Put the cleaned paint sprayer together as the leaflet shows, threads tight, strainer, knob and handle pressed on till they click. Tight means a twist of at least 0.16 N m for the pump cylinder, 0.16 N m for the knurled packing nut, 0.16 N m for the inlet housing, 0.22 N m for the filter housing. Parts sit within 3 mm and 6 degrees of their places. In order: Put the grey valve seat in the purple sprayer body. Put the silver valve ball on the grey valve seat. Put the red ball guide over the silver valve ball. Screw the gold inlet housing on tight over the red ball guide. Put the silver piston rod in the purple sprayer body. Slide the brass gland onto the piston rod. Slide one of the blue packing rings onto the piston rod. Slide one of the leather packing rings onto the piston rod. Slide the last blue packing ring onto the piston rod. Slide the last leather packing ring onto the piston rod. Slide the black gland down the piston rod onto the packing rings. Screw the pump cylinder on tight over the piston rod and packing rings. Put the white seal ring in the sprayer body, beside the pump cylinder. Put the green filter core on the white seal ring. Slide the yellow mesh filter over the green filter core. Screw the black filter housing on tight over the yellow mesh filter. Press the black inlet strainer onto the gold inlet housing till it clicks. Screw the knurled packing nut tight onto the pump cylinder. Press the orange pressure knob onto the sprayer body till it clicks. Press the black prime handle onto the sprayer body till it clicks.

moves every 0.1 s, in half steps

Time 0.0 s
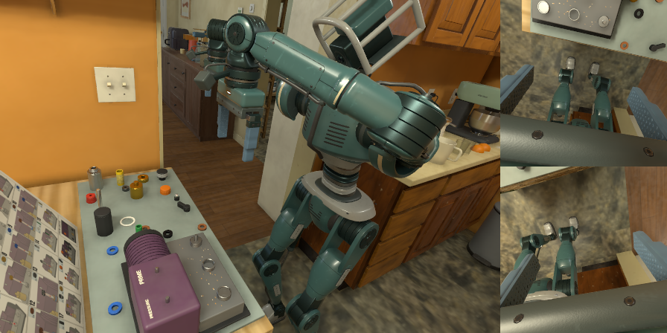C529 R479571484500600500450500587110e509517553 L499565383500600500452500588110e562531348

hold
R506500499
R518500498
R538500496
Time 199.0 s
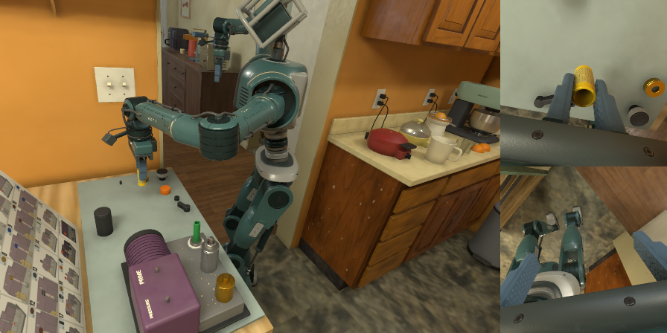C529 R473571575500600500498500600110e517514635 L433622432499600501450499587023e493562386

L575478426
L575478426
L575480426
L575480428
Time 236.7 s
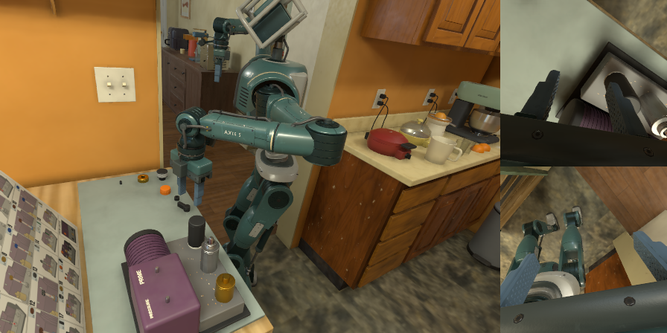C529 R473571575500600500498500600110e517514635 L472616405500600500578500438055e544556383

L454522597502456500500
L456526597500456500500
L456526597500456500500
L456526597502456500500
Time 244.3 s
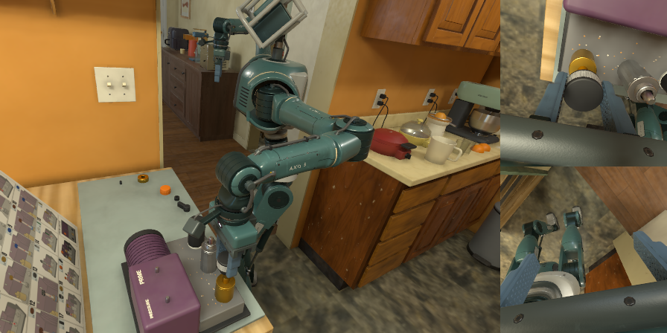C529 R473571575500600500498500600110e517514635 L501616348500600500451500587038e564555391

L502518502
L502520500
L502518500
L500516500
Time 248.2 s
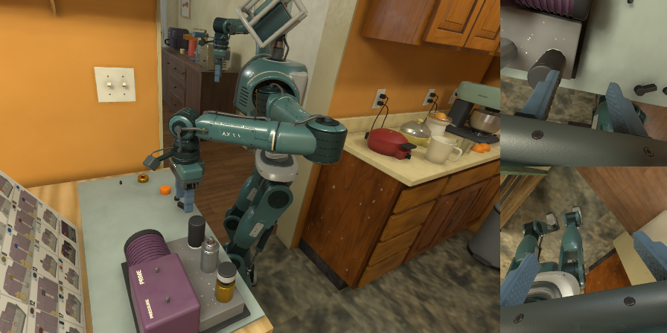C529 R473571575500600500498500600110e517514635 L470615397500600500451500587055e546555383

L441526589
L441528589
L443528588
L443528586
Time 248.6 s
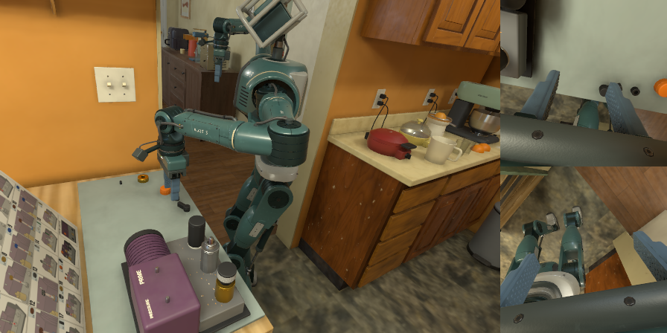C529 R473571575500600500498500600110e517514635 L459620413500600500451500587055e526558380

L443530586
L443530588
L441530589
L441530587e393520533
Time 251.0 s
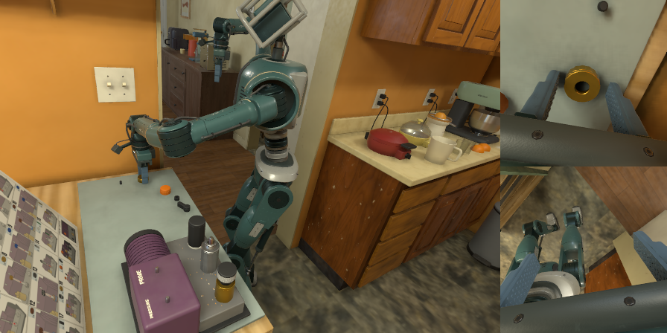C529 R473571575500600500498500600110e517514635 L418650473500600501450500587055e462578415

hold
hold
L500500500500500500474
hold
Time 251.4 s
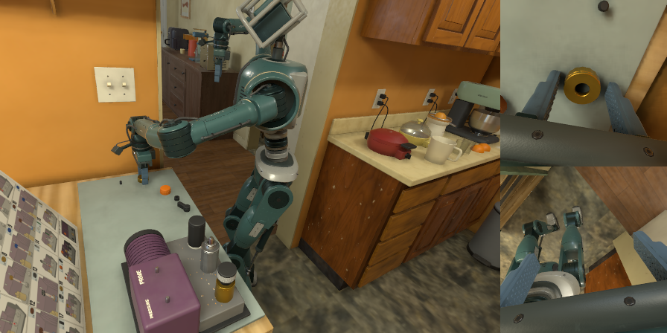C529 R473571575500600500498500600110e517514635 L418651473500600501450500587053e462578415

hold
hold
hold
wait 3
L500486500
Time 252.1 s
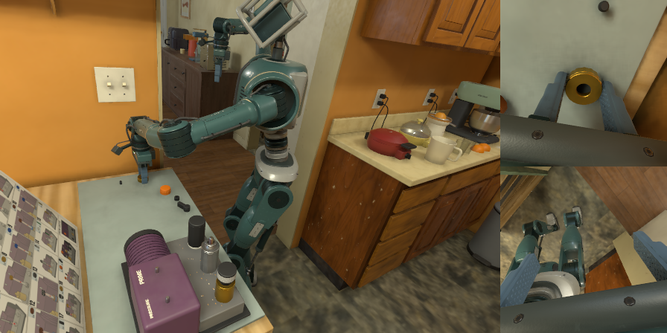C529 R473571575500600500498500600110e517514635 L418651473500600500450500587039e462578415

L502466498
L507438487
L517420474500496500500e516456462
L535430448500490500500
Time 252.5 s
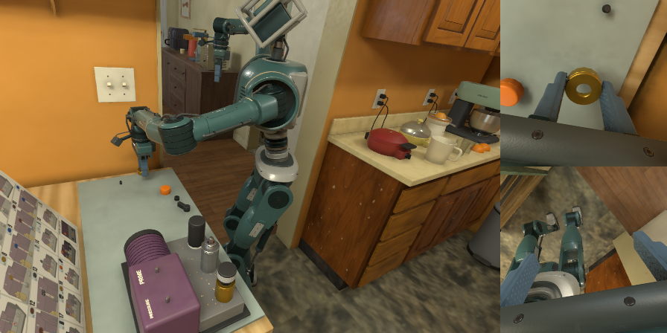C529 R473571575500600500498500600110e517514635 L420639471500600501449499586039e464573410

L550454424500486500500
L559470413500484500500
L561472411500484498500
L561472409500484498500
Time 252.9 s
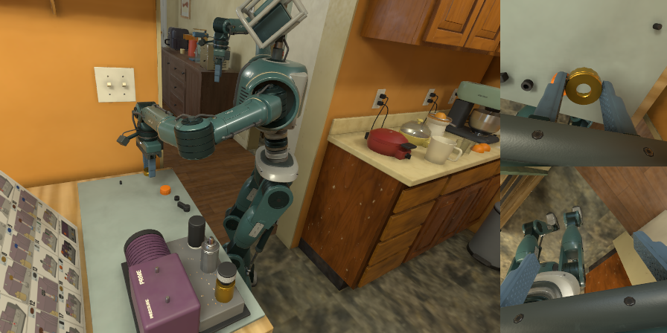C529 R473571575500600500498500600110e517514635 L431631454500600501440499580039e479568395

L561472409500484498500
L563474409500484500500
L561474411500484500500
L561474411500484498500
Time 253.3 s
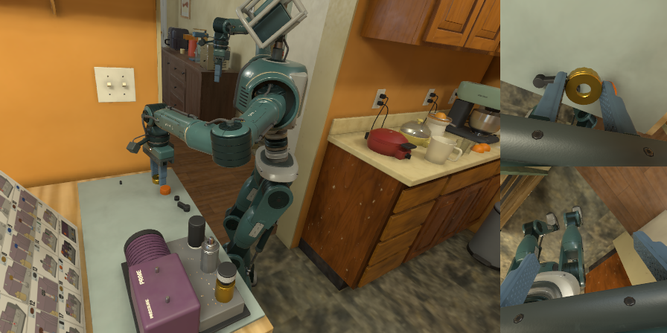C529 R473571575500600500498500600110e517514635 L443626437499600501432499573039e501563384

L561474411500484498500
L561474411500484500500
L561474411498484500500
L561474411498484498500
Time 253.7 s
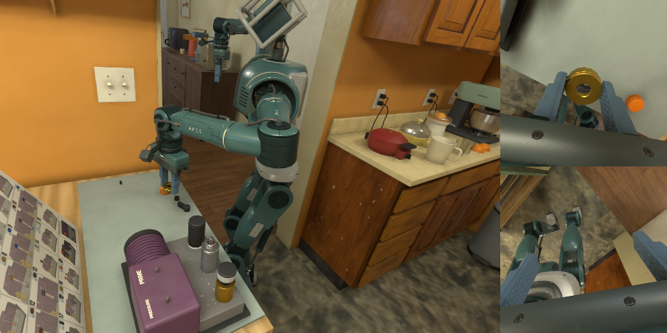C529 R473571575500600500498500600110e517514635 L458620416499600501423499564039e524558380

L559474409500486498500e601488506
L559474409500484498500
L561476409500480500500
L561478411500482500500
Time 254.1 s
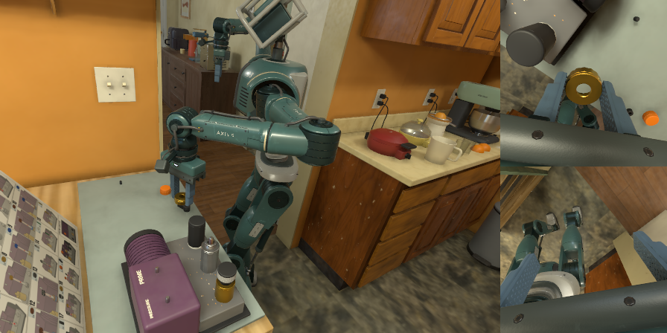C529 R473571575500600500498500600110e517514635 L469615400500600501417500555039e545556383

L563480409500484500500e571496525
L563482409498486498500e561500524
L561486411498486498500
L552488422500486500500
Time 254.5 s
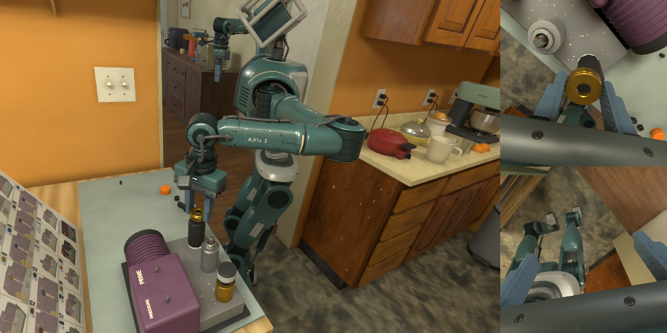C529 R473571575500600500498500600110e517514635 L484611378500600500410500544039e559555388

L544490435500488500500
L531494455498492500500
L519498472498494498500
L509498487
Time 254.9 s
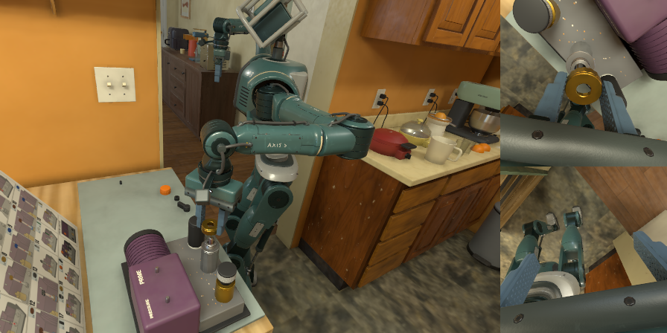C529 R473571575500600500498500600110e517514635 L491610368500600500408499538039e563554391

hold
hold
hold
L500510500
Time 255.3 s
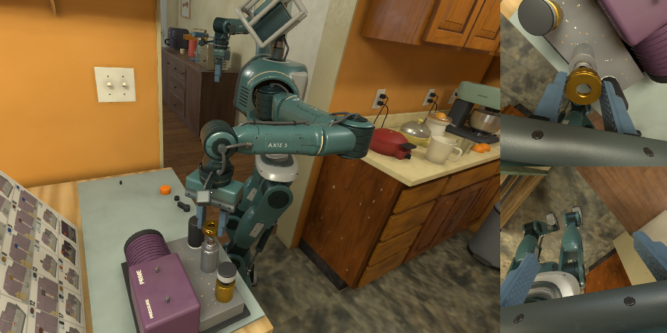C529 R473571575500600500498500600110e517514635 L492610367500600500407500537039e563554391

L500518500
L500520502
L500518502
L502516500
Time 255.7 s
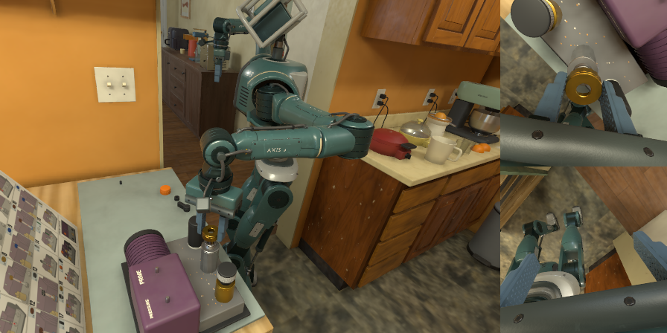C529 R473571575500600500498500600110e517514635 L492614368500600500407500537039e563554391

L500514500
L500514500
L500514500e500506500
L500512500e502512500
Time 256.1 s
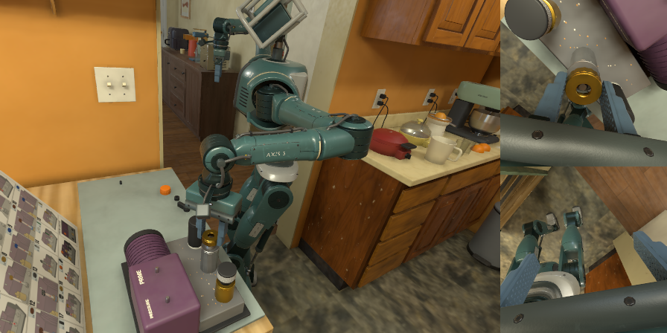C529 R473571575500600500498500600110e517514635 L492617367500600500407500537039e563554391

L500512500e500504500
L500512500500500502500e500500500
L500512500
hold
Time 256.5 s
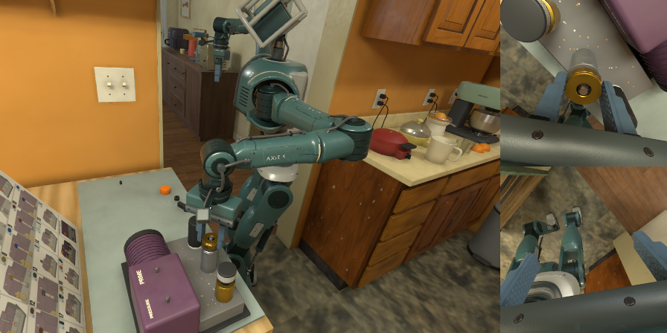C529 R473571575500600500498500600110e517513635 L492619367500600500407500537039e563555391

hold
hold
L498504500500548500500
L498504500500594500500
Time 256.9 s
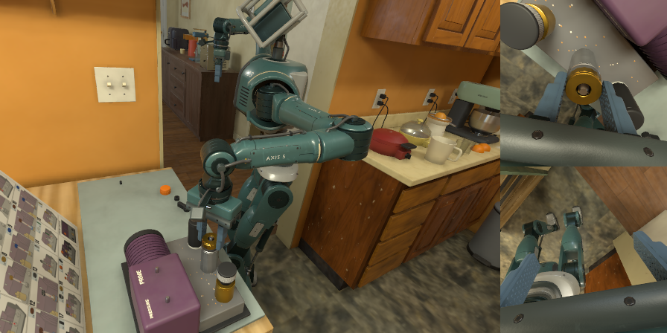C529 R473571575500600500498500600110e517514635 L492619367500600500412500548039e563555391

L498504500500616500500e500502500
L498504500500618500500
L498504500500620500500
L498504500500618500500e500502500
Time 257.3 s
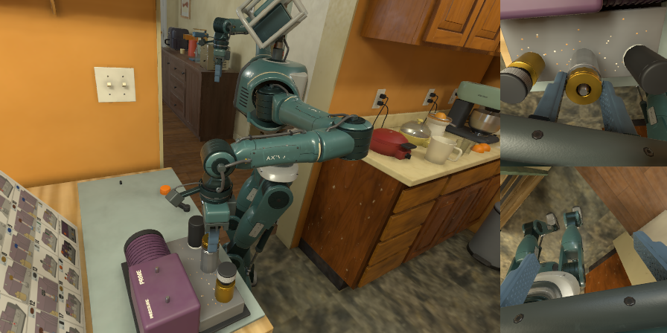C529 R473571575500600500498500600110e517514635 L492619367500600500488500599039e563555391

L498504500500618500500
L498504500500618500500e502508500
L498504502500620500500
L498504502500620500500
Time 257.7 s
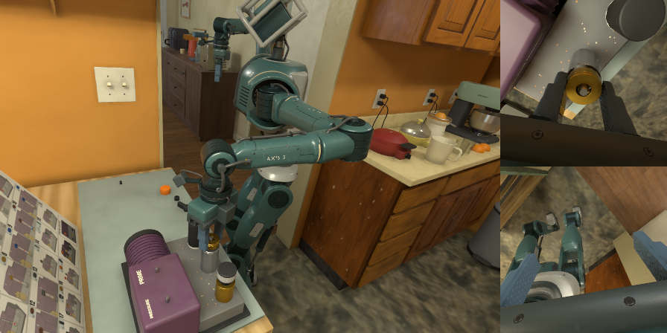C529 R473571575500600500498500600110e517513635 L492619367500600500559500581039e563555391

L498504502500620500500e500502500
L498504502500618500500
L498504502500618500500
L498504502500620500500e500500500
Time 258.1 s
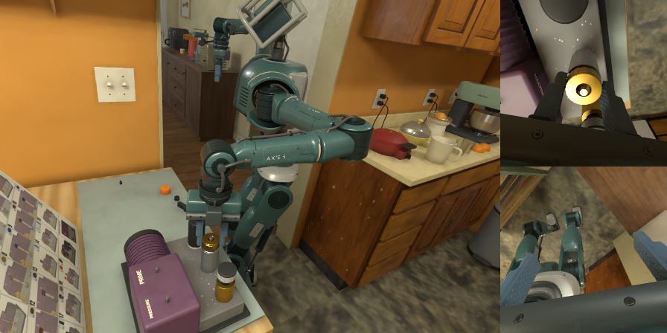C529 R473571575500600500498500600110e517514635 L492619367500600500600500509039e563555391

L498504502502620500500
L498504502502614500500e502508500
L498504502500586500500
L498504502500556500514
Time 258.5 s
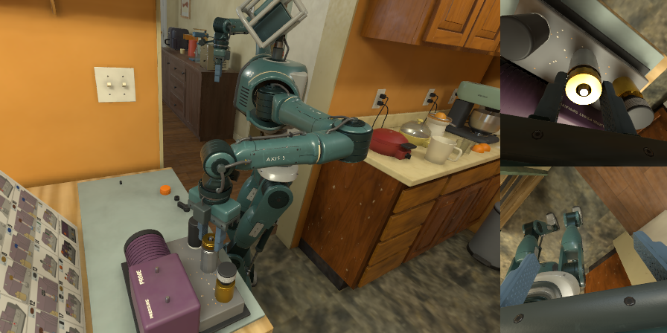C529 R473571575500600500498500600110e517514635 L492619367500600500575500434039e563556391

L500504502500528500508
hold
hold
L500498500500492500500
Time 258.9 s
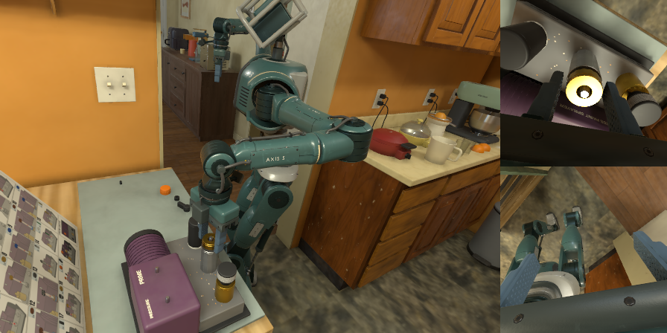C529 R473571575500600500498500600110e517514635 L492620368500600500570500428047e563556391

L500500500500452500500
L500500500500408500500e500500500
L500500500500386500500
L500500500500382500500e500500500
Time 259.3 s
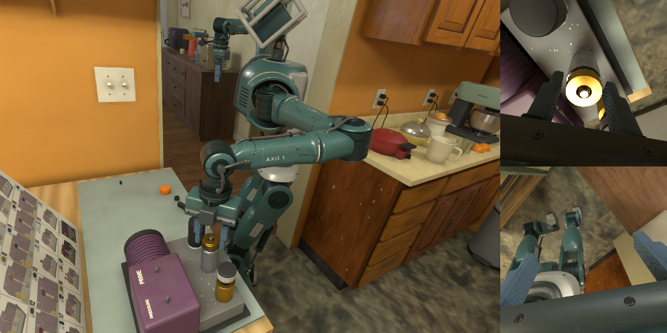C529 R473571575500600500498500600110e517514635 L492620368500600500599500486047e563555391

L500500500500382500500
L500500500500382500500e500502500
L500500500500382500500
L500500500500380500500e500500500
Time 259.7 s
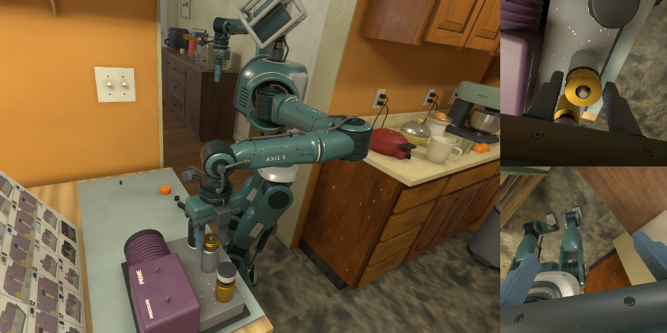C529 R473571575500600500498500600110e517514635 L492620368500600500582500558047e563555391

L500500500500380500500
L500500500500382500500e502506500
L500500500502382500500
L500500500502382500500
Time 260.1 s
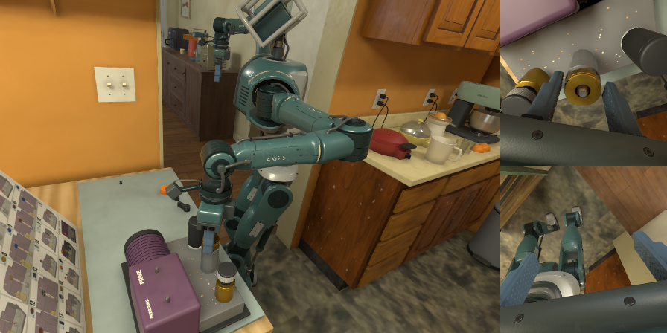C529 R473571575500600500498500600110e517513635 L492620367500600501498499600047e563556391

L500502500500380500500e500498500
L498500500500380500500
L500500500500382500500e500504500
L500500500500382500500
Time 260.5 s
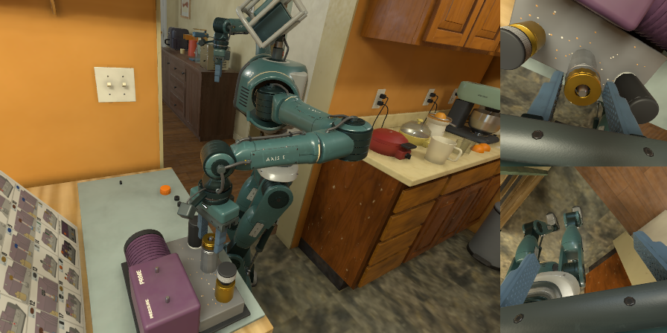C529 R473571575500600500498500600110e517514635 L492620367500600500423500563047e563555391

L500500500500382500500
L500500500500382500500e500498500
L500500500500382500500
L500500500502382500500e500500500
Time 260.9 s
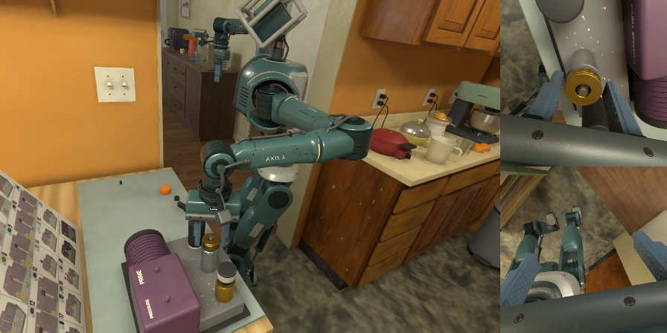C529 R473571575500600500498500600110e517514635 L492620368500600500402500482047e563555391

L500500500502380500500
L500500500500380500500e500502500
L500500500500382500500
L500500500500388500500e500502500
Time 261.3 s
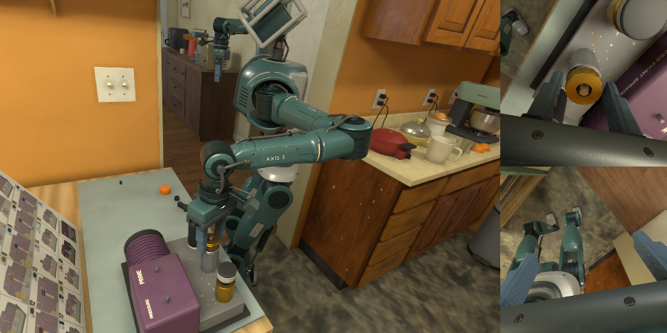C529 R473571575500600500498500600110e517514635 L492620367500600501450500414047e563555391

L502500500500414500500
L500500500500446500482
L500500500500474500500
hold
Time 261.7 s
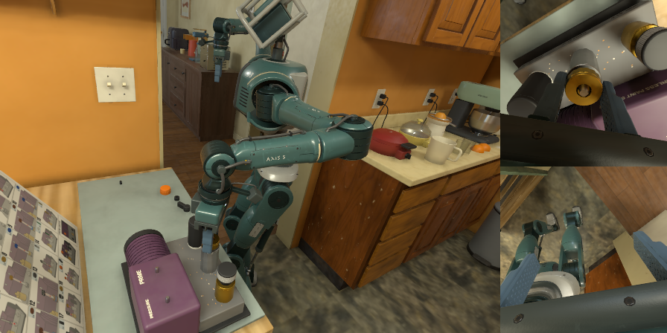C529 R473571575500600500498500600110e517514635 L492620367500600500483500402039e563554391

hold
L500500500500508500500
L500500500500548500500
L500500500500592500500e500502500
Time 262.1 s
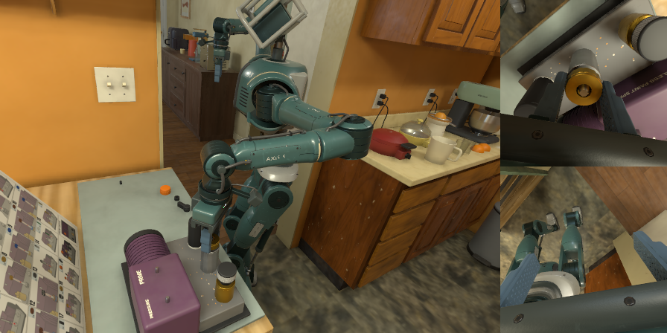C529 R473571575500600500498500600110e517514635 L492620367500600500460500408039e563554391

L500500500500614500500
L500500500500618500500e502508500
L500500500500618500500
L500500500500618500500
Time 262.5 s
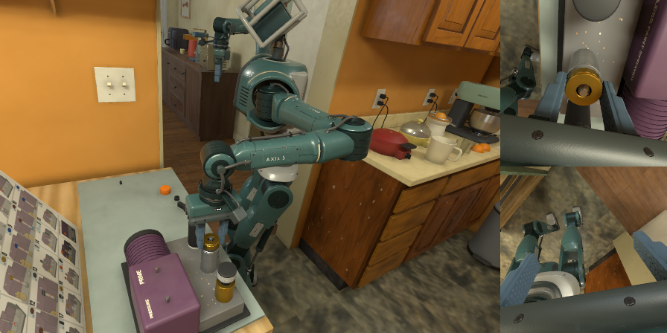C529 R473571575500600500498500600110e517513635 L492620367500600501405500470039e563555391

L500500500500620500500e500502500
L500500500500620500500
L498500500500618502500
L498500500500618502500e500502500
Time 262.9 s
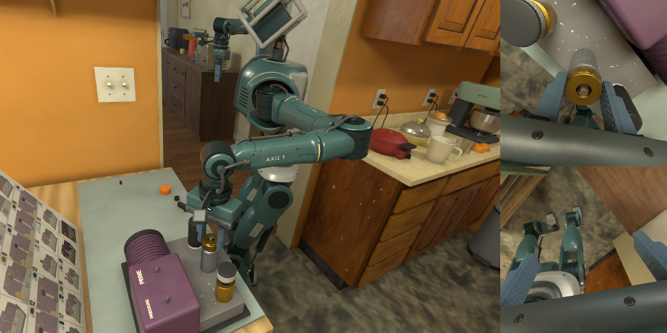C529 R473571575500600500498500600110e517514635 L492620367500600500410500544039e563555391

L498500500500620502500
L498500500500618502500
L498500500500618502500e500506500
L498500500500620502500
